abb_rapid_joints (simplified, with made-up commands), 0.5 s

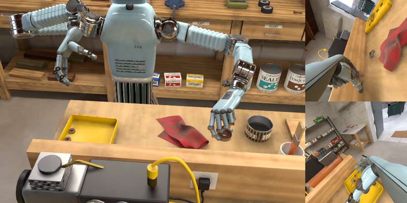R joints 89 75 -39 130 -109 94 -25, 527 -120 291, 45 77 -46, 65 -64 -42, 108, tips 16 23 126, 25 155 127, 7 155 127, -11 156 122, -28 156 103. L joints 36 83 -16 86 100 -47 -53, 627 408 114, 37 31 -88, -71 71 -4, 23, tips 17 -56 128, 17 -120 127, 7 -70 78, -10 -65 58, -22 -62 50. Torso joints 336. Camera 1518 211 935, -79 -5 -62, -8 100 1
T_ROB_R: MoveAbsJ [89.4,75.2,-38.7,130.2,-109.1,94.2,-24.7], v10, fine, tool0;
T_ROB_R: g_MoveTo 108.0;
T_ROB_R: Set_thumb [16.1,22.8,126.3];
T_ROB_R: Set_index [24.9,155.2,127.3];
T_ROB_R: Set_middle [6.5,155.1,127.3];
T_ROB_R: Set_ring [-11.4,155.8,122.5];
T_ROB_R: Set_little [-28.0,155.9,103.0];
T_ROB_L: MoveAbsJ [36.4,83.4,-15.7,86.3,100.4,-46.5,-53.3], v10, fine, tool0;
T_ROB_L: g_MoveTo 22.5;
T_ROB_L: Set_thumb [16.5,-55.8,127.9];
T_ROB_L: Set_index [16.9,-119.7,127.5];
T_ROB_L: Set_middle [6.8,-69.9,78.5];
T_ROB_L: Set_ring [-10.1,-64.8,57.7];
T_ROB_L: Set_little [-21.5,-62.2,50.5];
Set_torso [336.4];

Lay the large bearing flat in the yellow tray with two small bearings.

T_ROB_R: MoveAbsJ [82.9,87.0,-36.1,129.8,-108.9,93.0,-24.0], v200, fine, tool0;
T_ROB_L: MoveAbsJ [43.4,81.9,-23.0,103.5,85.8,-44.8,-31.7], v300, fine, tool0;
T_ROB_L: g_MoveTo 8.0;
T_ROB_L: Set_thumb [17.1,-71.5,126.7];
T_ROB_L: Set_index [18.8,-99.4,124.5];
T_ROB_L: Set_middle [6.6,-69.1,75.5];
T_ROB_L: Set_ring [-10.5,-65.3,57.6];
T_ROB_L: Set_little [-20.7,-62.2,50.1];
Set_torso [338.9];
